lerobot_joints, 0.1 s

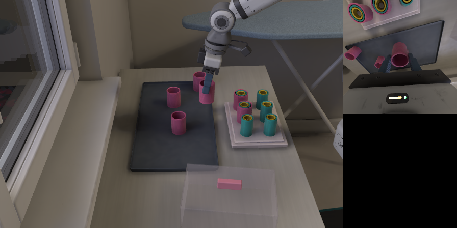R joints 18 19 103 0 47 -1, 574 -172 173, 17 -6 -98, 30 95 0, 46. Torso joints 372. Camera 796 889 821, -8 -82 -57, -99 13 -4
{"j1.pos": 18.5, "j2.pos": 19.3, "j3.pos": 102.8, "j4.pos": 0.1, "j5.pos": 47.4, "j6.pos": -1.1, "grip.pos": 42, "t1.pos": 372.1}

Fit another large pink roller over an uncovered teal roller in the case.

{"j1.pos": 17.3, "j2.pos": 13.3, "j3.pos": 111.6, "j4.pos": 0.5, "j5.pos": 45.0, "j6.pos": -1.1, "grip.pos": 39, "t1.pos": 372.1}
